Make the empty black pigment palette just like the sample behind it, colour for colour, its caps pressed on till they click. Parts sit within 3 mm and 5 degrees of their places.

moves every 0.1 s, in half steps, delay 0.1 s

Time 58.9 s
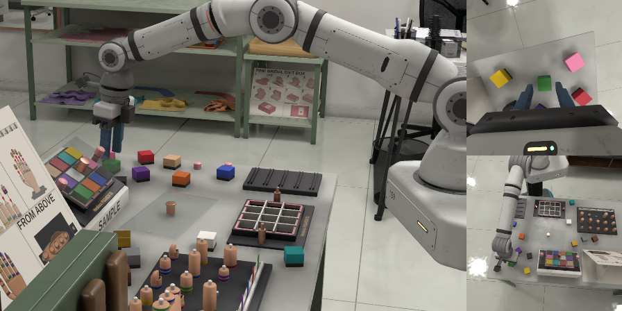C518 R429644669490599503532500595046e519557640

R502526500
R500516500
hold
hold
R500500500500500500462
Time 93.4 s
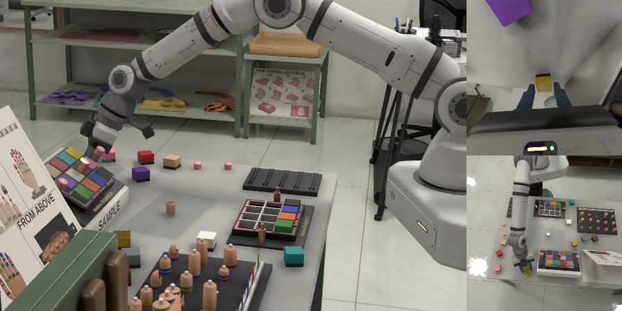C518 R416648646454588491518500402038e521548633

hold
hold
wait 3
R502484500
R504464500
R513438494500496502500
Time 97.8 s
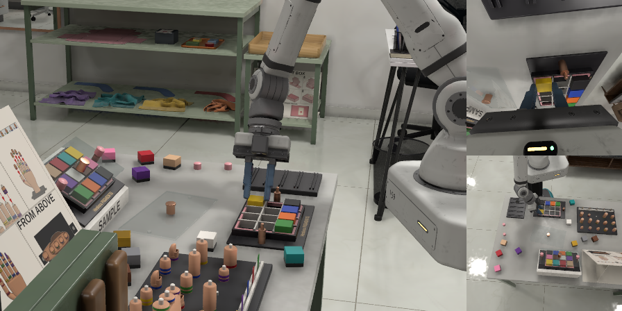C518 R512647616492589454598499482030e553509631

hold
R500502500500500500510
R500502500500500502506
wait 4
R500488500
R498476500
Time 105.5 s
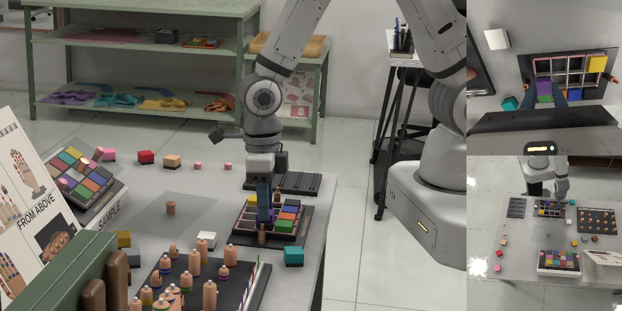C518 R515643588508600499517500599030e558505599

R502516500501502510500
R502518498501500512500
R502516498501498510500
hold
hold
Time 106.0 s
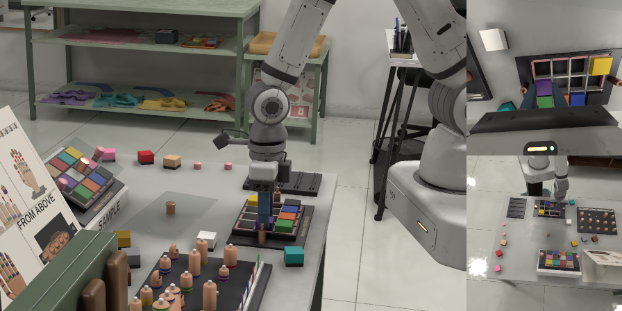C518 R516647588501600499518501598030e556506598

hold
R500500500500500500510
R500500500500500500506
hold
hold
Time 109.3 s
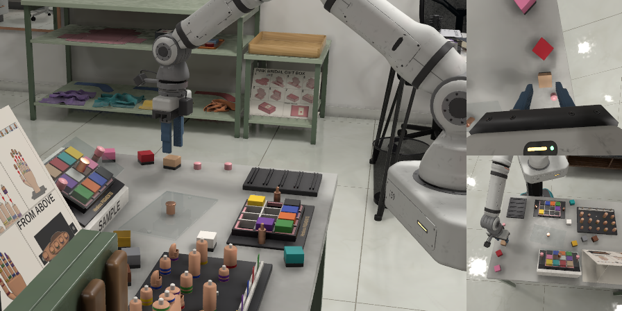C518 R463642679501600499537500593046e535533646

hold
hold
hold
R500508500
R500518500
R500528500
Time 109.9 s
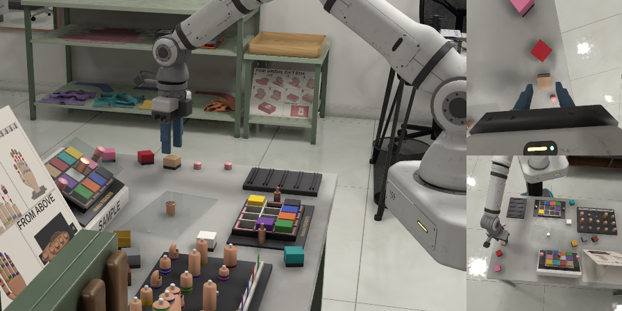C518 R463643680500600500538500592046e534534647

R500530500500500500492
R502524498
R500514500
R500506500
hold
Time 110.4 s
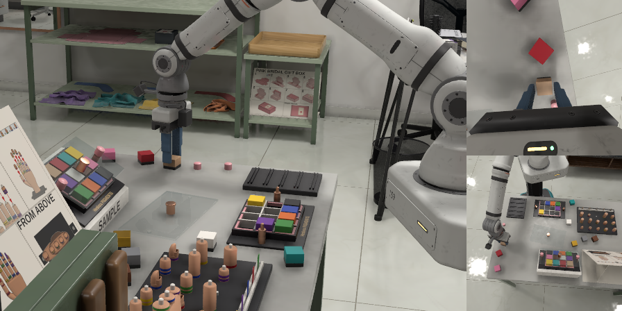C518 R463649680500600500538500593038e533537647

hold
R502500500500500500462
hold
hold
hold
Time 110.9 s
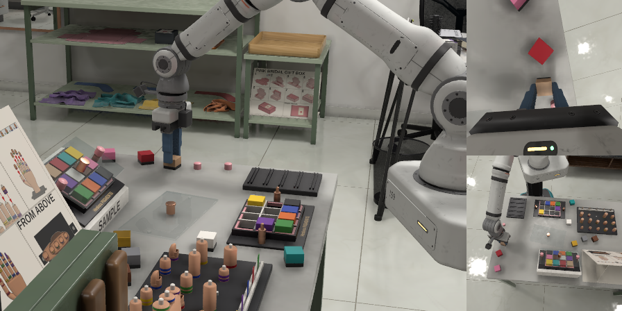C518 R463649680500600500538500593030e532537648

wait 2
R500482500
R502464498
R507440487
R513430470500498500500
R525432443500496500500
R540448415500494500500
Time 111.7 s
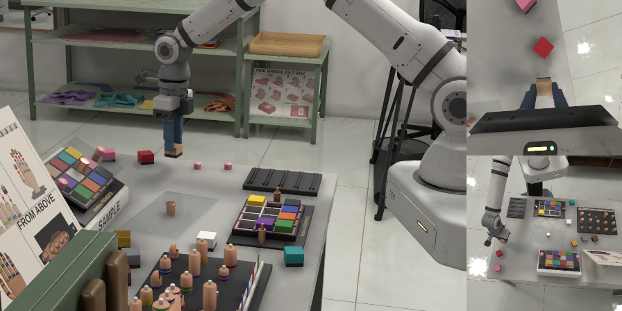C518 R464639677500600500538500593030e536530645

R552472391500492500500
R558490376500492498500
R559500370498492498500
R561500370498492498500
R561500370498492500500
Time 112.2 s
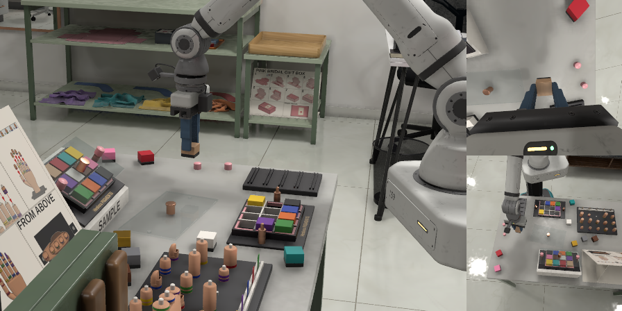C518 R477633651500600500532500595030e546515630

R561500370500492500500
R561500368500492500500
R561500370500492498500
R561506370498492498500
R559514372498492500500
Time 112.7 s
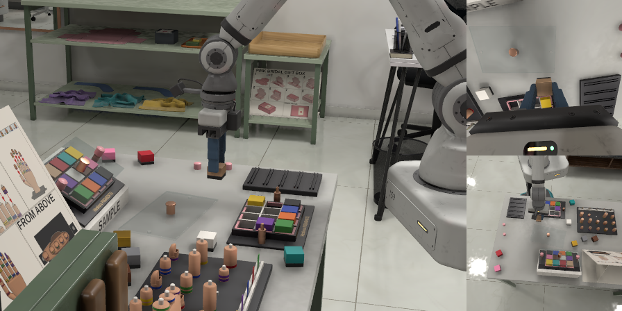C518 R492633619500600501525499597030e556505614

R554526381498492500500
R546532396498492500500
R532530426
R519522453
R510510479
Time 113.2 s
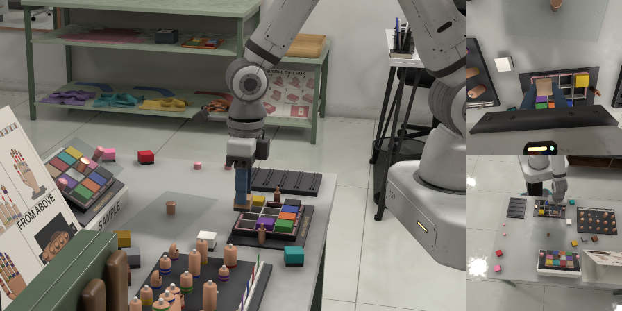C518 R505638592499600500519500598030e559504602

hold
R500500500500498500500
hold
hold
R500508498
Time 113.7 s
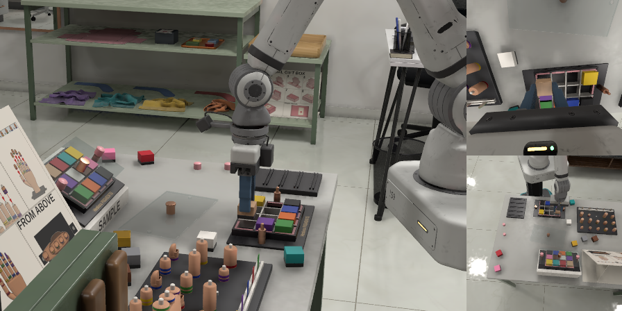C518 R506640589500600500518500598030e558504600

R500518498
R500520500
R500516502
R502510502
R504510502
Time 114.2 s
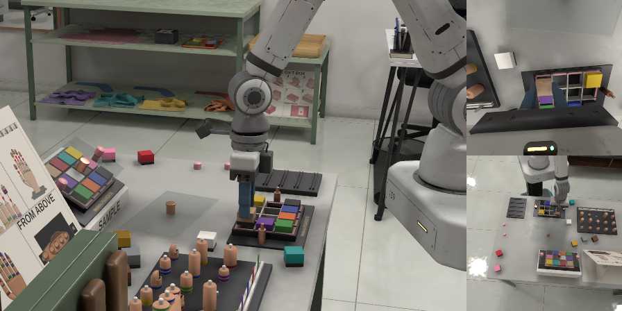C518 R506643589500600500518500598030e556506600

R502510502
R500512502
R498514500
R500516498
hold
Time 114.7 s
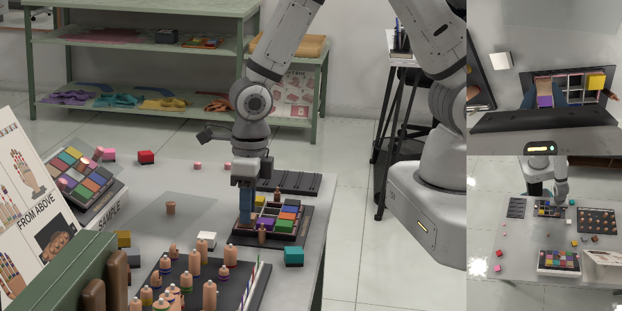C518 R507646589500600500518500598030e553507600

R500504500
hold
hold
hold
R502500500502500500510
R502500500502500500506
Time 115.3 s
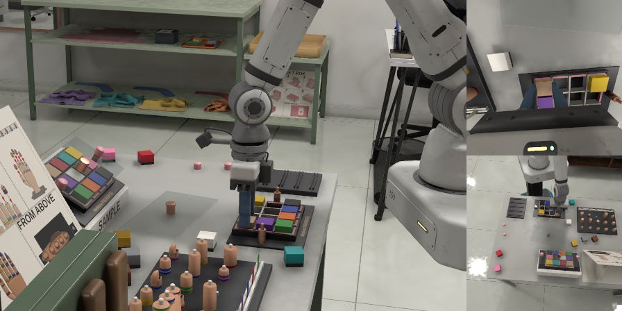C518 R507648589500600500518500598030e552508599

hold
hold
hold
hold
R500488500
R498474502
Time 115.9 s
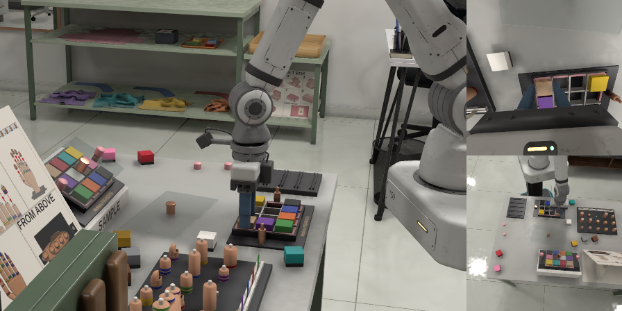C518 R507648589500600501518499598036e552508599

R493456513500498500500
R483448528498494500510
R468454554498490500500
R453466578500486500500
R438482602502482500500
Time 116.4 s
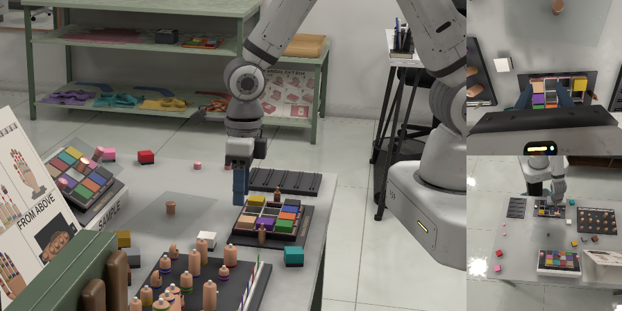C518 R504638594499600500514500599046e558504603

R429492615500480500500
R426500624500480500500
R426500624500480500500
R426500624502478500500
R426500624502478502500
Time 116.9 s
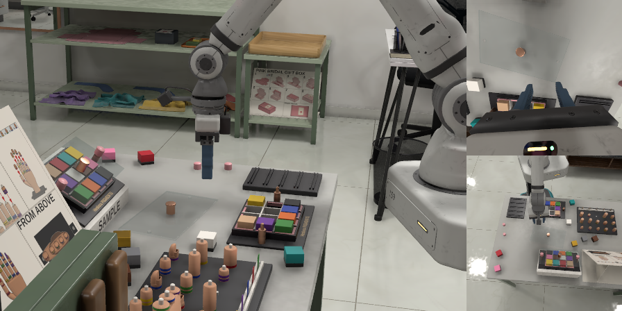C518 R484636625500600499496501600046e550509617

R426500624500478502500
R426500624500478500500
R426500624502478500500
R426502624502478502500
R426506622500478502500
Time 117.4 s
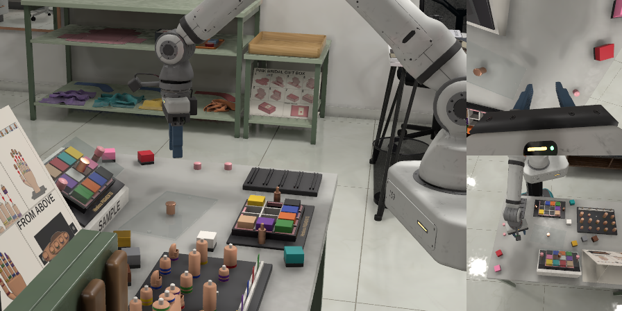C518 R466636656500600500477500597046e539521632

R426512622500480502500
R432524611502482500500
R443532595502484500500
R458530567500488502500
R473520543500492502500
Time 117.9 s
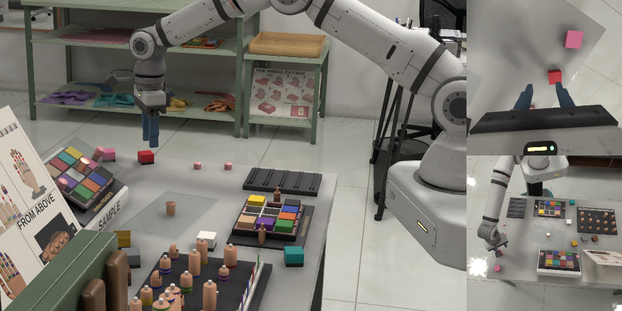C518 R449641683501600500462501592046e528543647

R486508518
hold
hold
R502500500
hold
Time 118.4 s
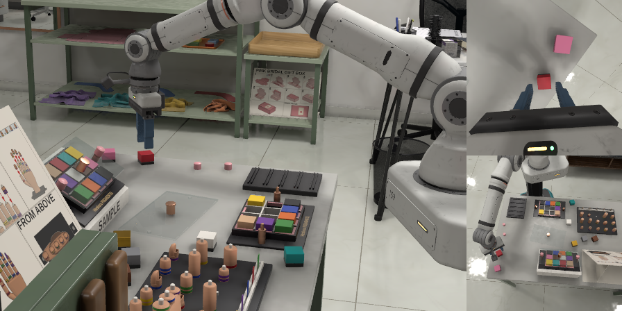C518 R446643686500600500460500591046e526551650

R500504500
R500512500
R502522500
R502530500
R500528500500500500492
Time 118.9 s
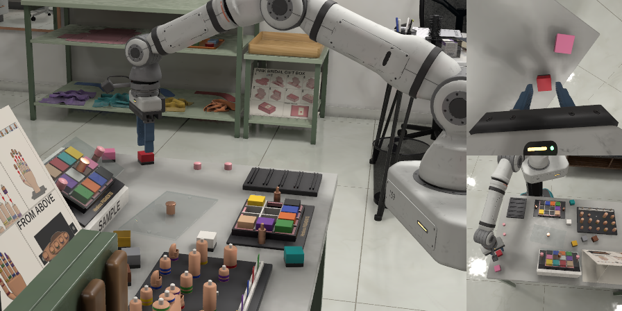C518 R447645686500600500460500591046e525552651

R500520500
R500508500
hold
hold
R500500500500500500462
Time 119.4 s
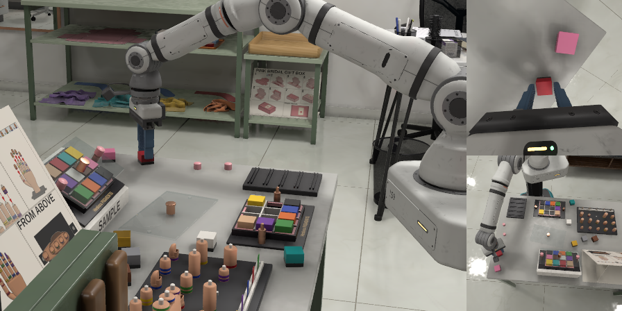C518 R447649686500600500460500591038e525554651

hold
hold
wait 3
R500484500
R502464498
R509440489500498500500
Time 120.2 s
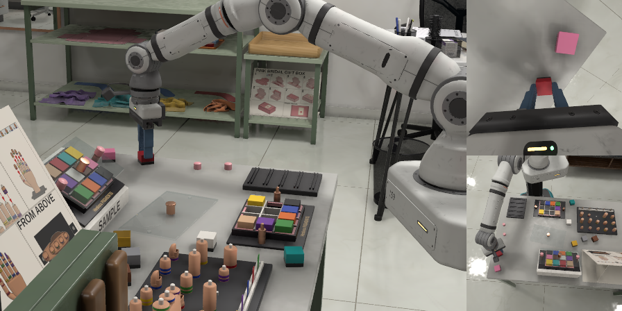C518 R447649686500600500460500591030e525554651

R517428476500492500500
R533432452502484500500
R550448428502478498500
R565472406502472498500
R572488395502466498500
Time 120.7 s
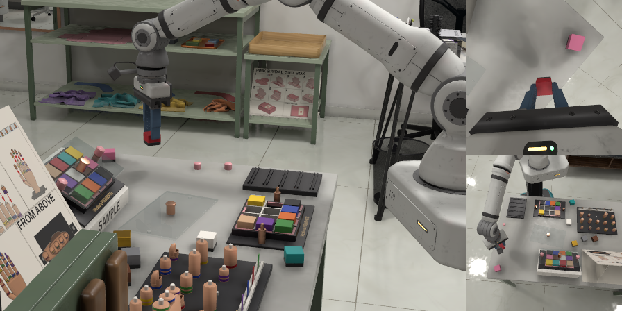C518 R453634678500600501451499587030e531537645

R575498388502464498500
R577500388502464496500
R577500388502466496500
R575500388502466498500
R575500388502466498500
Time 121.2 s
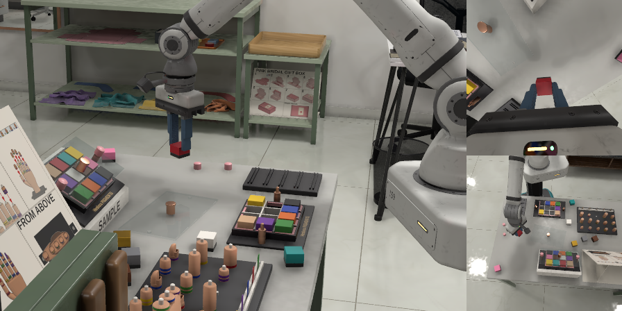C518 R472633651501600503428499569030e543517630

R575500388502464498500
R575500388502464498500
R575500388502464498500
R575506388502466496500
R574512391502466496500
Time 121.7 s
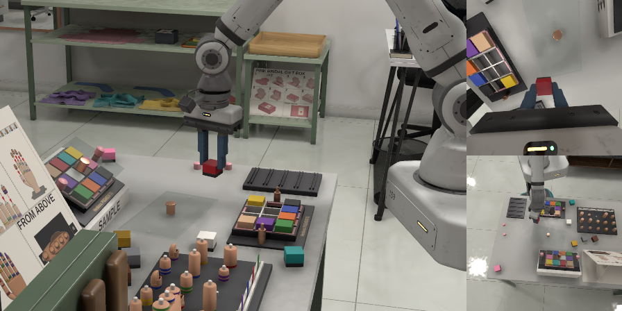C518 R491633623501600506410498544030e554506615

R569524399502468498500
R560532412502474498500
R543530437500482498500
R526522461500488498500
R512510482
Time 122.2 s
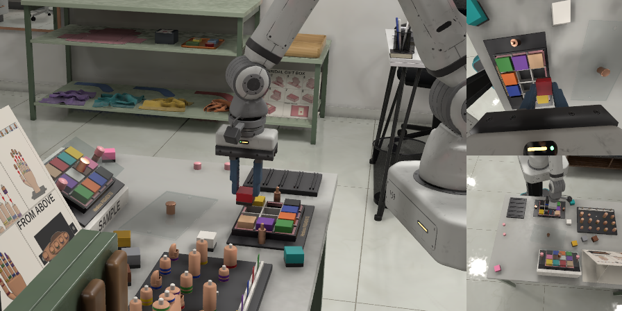C518 R506638601501600508402499522030e559503603

R504504496500498500500
R500500500
hold
hold
R500508500
R498518500
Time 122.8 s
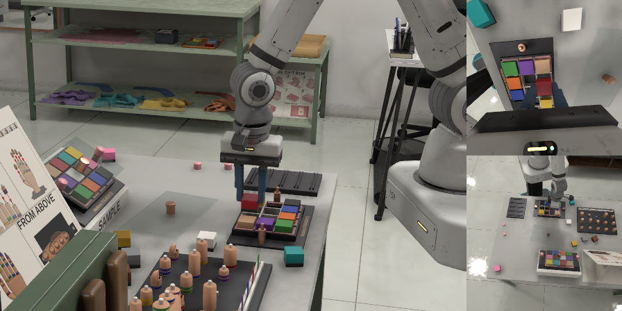C518 R508640598501600508402500518030e559504602

R498520500
R500516500
R502510498
R504510498498500500500
R502512498494500501500
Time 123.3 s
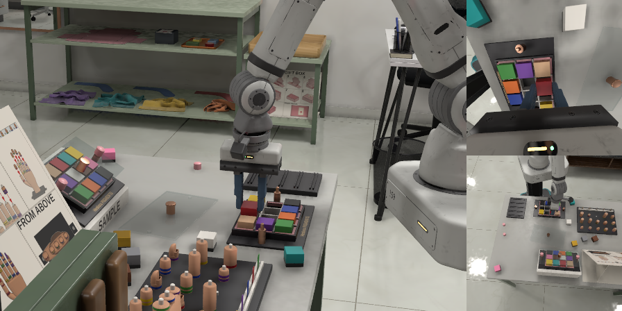C518 R508644598501600508402500518030e556506602

R500514502490500501500
R498516504488500503500
R498516504490500503500
hold
hold
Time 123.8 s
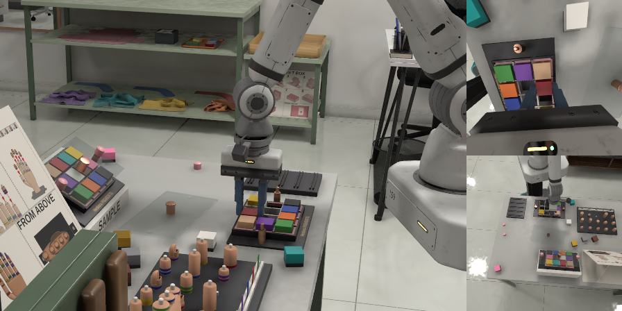C518 R508647598500600501402500518030e553507604

hold
R498502500500500500510
R498502500500500500506
hold
hold
hold
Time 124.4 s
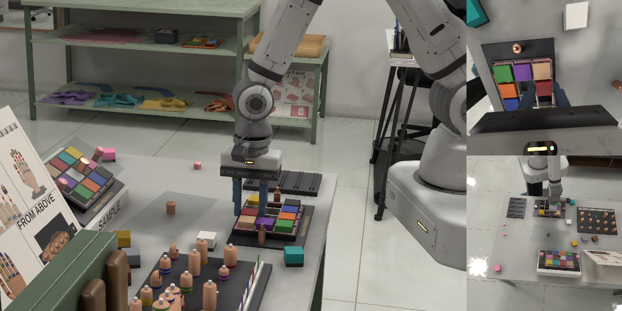C518 R508648598500600501402500518036e553507604

hold
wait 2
R502488500
R504476498
R509458487500498500500
R515450472500494500510
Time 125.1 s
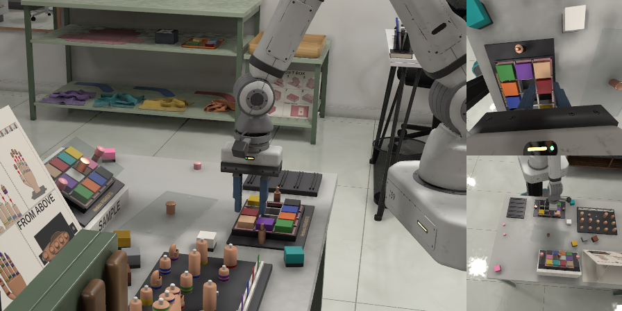C518 R509645598500600501402500518036e555506604

R527452442500488500500
R541466417500484500500
R554486391498478500500
R558506380498476498500
R557522385500476498500
